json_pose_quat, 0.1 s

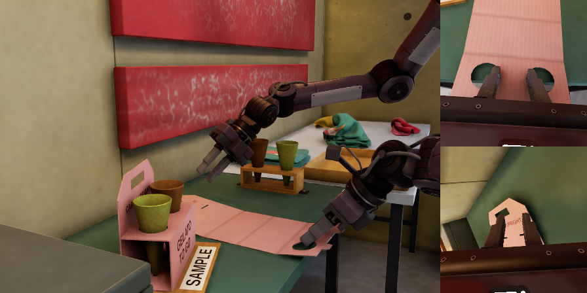R 657 -100 74, 58 44 -69, -45 -52 -72, 26. L 389 82 17, 66 -18 -73, -26 -97 0, 41. Base. Camera 354 839 334, 27 -94 -19, -96 -27 -1
{"right": {"position": [0.657, -0.100, 0.074], "rotation": [0.342, -0.849, 0.348, -0.201], "gripper": 0.026}, "left": {"position": [0.389, 0.082, 0.017], "rotation": [0.047, 0.922, -0.123, 0.365], "gripper": 0.041}, "base": [0.000, 0.000, 0.000]}

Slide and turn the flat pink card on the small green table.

{"left": {"position": [0.390, 0.082, 0.017], "gripper": 0.056}}
